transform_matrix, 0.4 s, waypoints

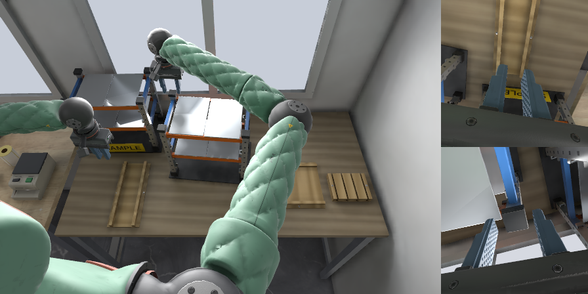R 864 20 338, 0 0 -100, 0 100 0, 45. L 556 193 313, 0 0 -100, 1 100 0, 19. Base. Camera 51 -285 1107, 58 9 -81, 11 -99 -3
right matrix: -1.000 0.002 0.004 0.864 0.002 1.000 -0.002 0.020 -0.004 -0.002 -1.000 0.338; gripper: 0.045
left matrix: -1.000 0.005 0.001 0.556 0.005 1.000 -0.003 0.193 -0.001 -0.003 -1.000 0.313; gripper: 0.019
base: 0.000 0.000 0.000

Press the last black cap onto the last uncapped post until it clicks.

right matrix: -1.000 0.002 -0.001 0.811 0.002 1.000 0.003 -0.022 0.001 0.003 -1.000 0.376; gripper: 0.070
left matrix: -1.000 0.005 0.001 0.557 0.005 1.000 -0.003 0.193 -0.001 -0.003 -1.000 0.313
